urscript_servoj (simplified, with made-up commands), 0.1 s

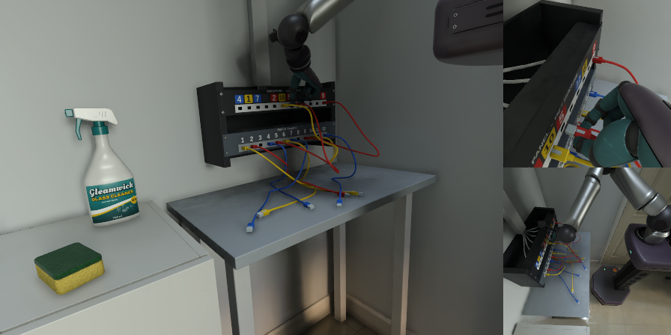R joints 30 65 59 104 70 -83 -2, 601 -19 1048, 53 0 -85, -2 -100 -1, 0, tips 17 37 124, 16 59 125, 6 45 63, -10 43 56, -22 41 51. Torso joints 851. Base. Camera -40 586 1031, 82 -53 -20, -56 -83 -8
servoj([0.5248, 1.1408, 1.0302, 1.8096, 1.2139, -1.4567, -0.0373])
rq_move(254)
set_thumb([0.017, 0.037, 0.124])
set_index([0.016, 0.059, 0.125])
set_middle([0.006, 0.045, 0.063])
set_ring([-0.010, 0.043, 0.056])
set_little([-0.022, 0.041, 0.051])
set_torso([0.851])
set_base([0.000, 0.000, 0.0000])

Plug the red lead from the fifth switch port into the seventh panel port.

servoj([0.5294, 1.1408, 1.0298, 1.8093, 1.2091, -1.4478, -0.0434])
set_thumb([0.019, 0.068, 0.109])
set_index([0.022, 0.027, 0.109])
set_little([-0.021, 0.041, 0.051])
